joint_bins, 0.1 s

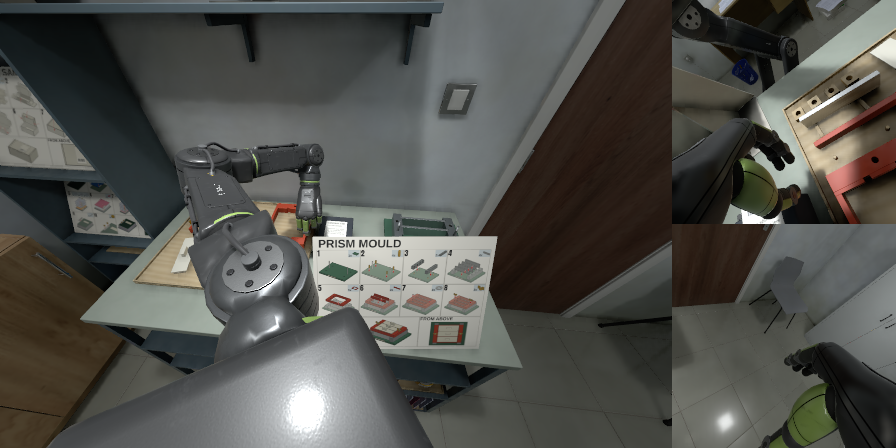R joints 128 92 -83 125 -85 96 -147, 330 -378 1211, 0 0 -100, 100 1 0, 96, tips 15 -12 123, 21 106 124, 4 106 125, -13 107 122, -28 104 102. L joints 95 104 -109 81 110 -100 -141, 183 599 929, 5 11 -99, 46 88 12, 24, tips 15 -28 125, 24 -66 126, 7 -66 125, -10 -40 66, -21 -39 60. Torso joints 460. Base. Head 66 43. Camera 54 77 1434, 30 67 -68, 91 -41 0

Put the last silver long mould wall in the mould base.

128 128 128 128 128 128 128 255 128 128 128 128 128 128 128 128 128 128 128 128 128 128 128 126 144 130 143 121 130 124 63 128 128 128 128 128 128 128 128 128 128 128 128 128 128 128 128 128 128 128 128 128
